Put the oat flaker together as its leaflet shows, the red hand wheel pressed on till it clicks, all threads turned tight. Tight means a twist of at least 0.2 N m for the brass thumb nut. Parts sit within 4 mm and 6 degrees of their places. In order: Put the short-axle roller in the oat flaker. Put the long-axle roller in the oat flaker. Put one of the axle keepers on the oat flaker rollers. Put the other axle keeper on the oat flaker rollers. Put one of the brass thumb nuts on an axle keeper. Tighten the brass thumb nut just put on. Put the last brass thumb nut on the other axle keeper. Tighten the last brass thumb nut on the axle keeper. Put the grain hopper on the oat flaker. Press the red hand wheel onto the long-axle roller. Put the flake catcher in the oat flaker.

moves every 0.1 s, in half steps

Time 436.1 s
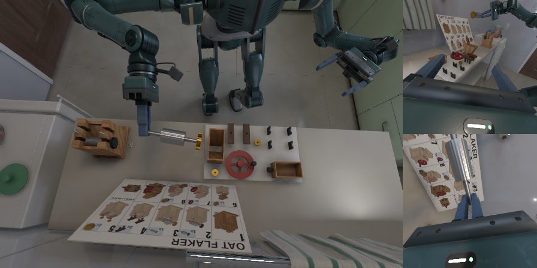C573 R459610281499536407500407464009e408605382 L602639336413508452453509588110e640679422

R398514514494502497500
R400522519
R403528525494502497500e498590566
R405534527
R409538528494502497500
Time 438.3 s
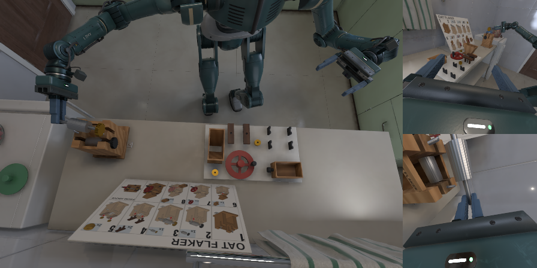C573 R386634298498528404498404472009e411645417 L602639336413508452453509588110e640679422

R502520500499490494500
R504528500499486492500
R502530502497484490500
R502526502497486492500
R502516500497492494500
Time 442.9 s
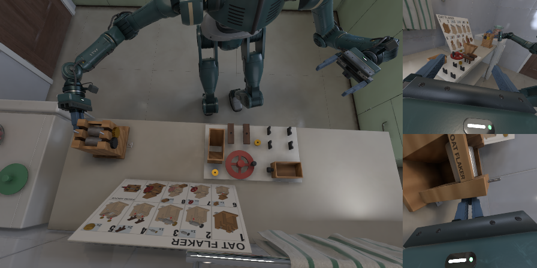C573 R387659297513526404498404473009e416656415 L602639336413508452453509588110e640679422

hold
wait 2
R500500502502500500513
R500500504
hold
hold
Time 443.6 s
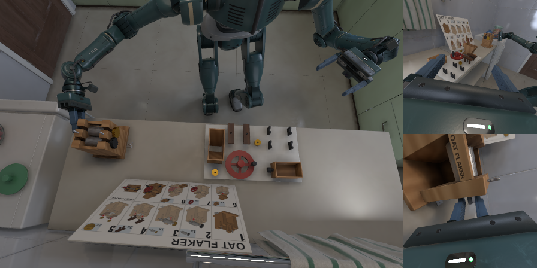C573 R386659298513527405498404473022e416655415 L602639336413507452453510588110e640679422

R502500502
R499496514
R495488528
R498464526
R500440516
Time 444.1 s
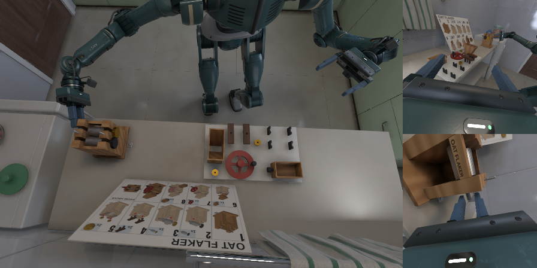C573 R386655302513527405498404473022e416654419 L602639336413508452453510588110e640679422

R503416506500498500500e484470500
R508404501500500498500e480464496
R526412498505506494500e480458502
R547430496511510489500e483456508
R563464494516516483500e487460511
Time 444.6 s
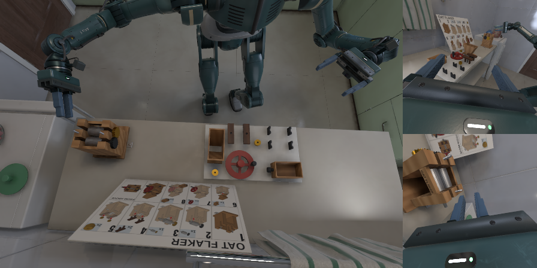C573 R391633303511530405492405469022e411644420 L602639336413507452453510588110e640679422

R573498493520520482500e491468513
R579512493520522480500e491472505
R579514493520522478500e490474495
R579514493520522478500e488474481
R579514493520522478500e487474469
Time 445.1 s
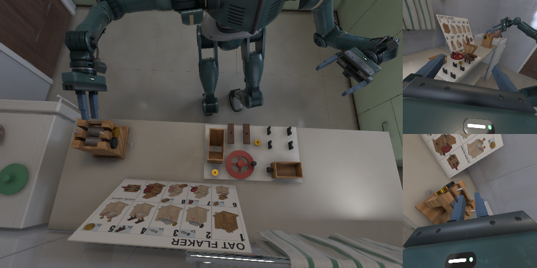C573 R412634301500546411469416456022e409636420 L602639336413508452453509588110e640679422

R581516496522522478500e486472460
R581514498520522478500e486468453
R583516498520522476500e487466445
R585514498518522476500
R588514500518522478500
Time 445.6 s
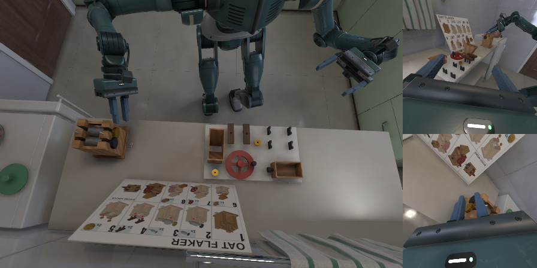C573 R435638300494563422443434451022e405627406 L602639336413508452453509588110e640679422

R590514503516524477500
R592514505514524475500
R596514505514524475504
R598514507512524475500
R598512509510526475503
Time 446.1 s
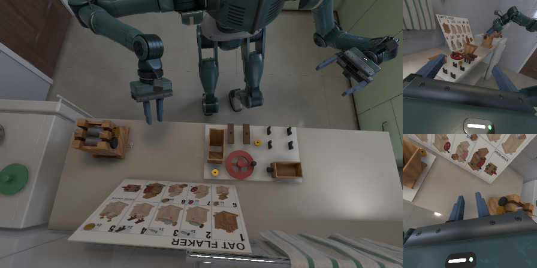C573 R461641301493574433420455459026e407612385 L602639336413508452453509587110e640679422

R601514512510526475500e536438413
R603512512508526475503
R603510514506526476500
R603512516504526476503
R603512516504526476500
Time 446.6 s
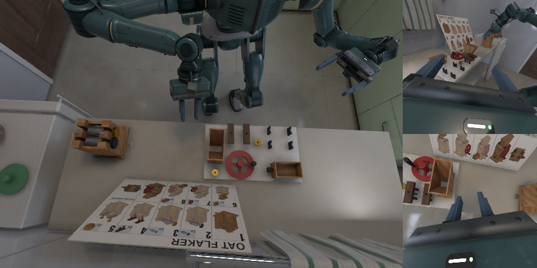C573 R489645305495579440405477478035e421597360 L602639336413508452453509587110e640679422

R603512516504526476503e580464423
R603516514504526476500e585470428
R601522512504526476500e591486432
R590538504504520482500e584502440
R575552495501512488500
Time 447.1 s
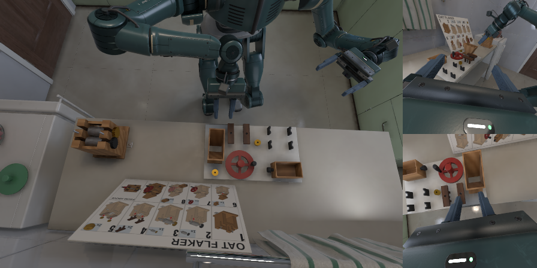C573 R517651308497582443400497501038e444592341 L602639336413508452453509587110e640679422

R551552491501506492500
R531544491
R515524493
hold
hold
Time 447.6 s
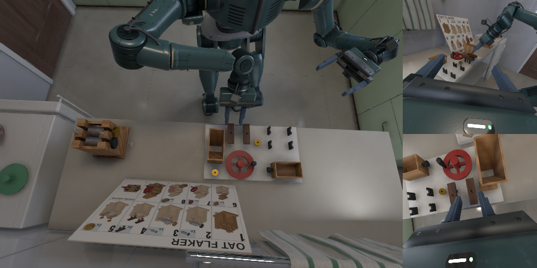C573 R525660306499583444400500503038e453597335 L602639336413508452453509588110e640679422

hold
hold
R496514496
R495530489498502500500
R495540485
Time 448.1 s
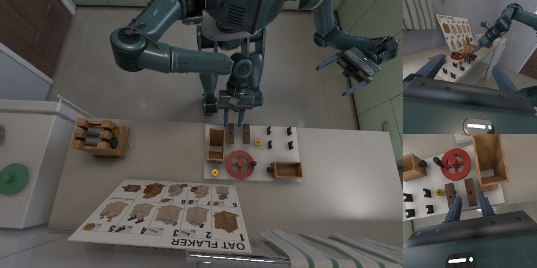C573 R524664304498582443400501504038e452598335 L602639336413508452453509588110e640679422

R497544486e511522493
R497542486e507518495
R499536490500502500500e505514494
R499520494e504510496
R500506498
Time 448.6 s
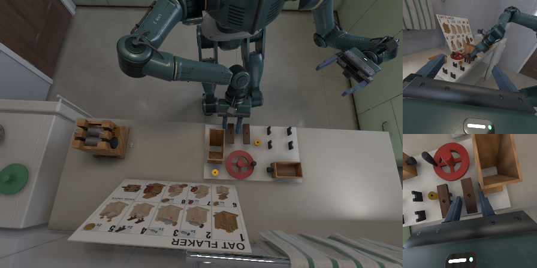C573 R523673301498582443400500505038e454603333 L602639336413508452453509588110e640679422

hold
R500500500500498500475
hold
R500500500500500500500
hold
